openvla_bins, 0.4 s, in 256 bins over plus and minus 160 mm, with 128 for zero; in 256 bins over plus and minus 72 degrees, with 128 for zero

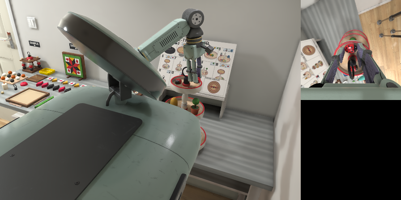R 199 -104 1048, 14 88 46, -69 42 -59, 35. Base. Camera 816, 1 -87 -49

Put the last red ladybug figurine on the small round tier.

126 128 130 128 130 129 65 128 128 128
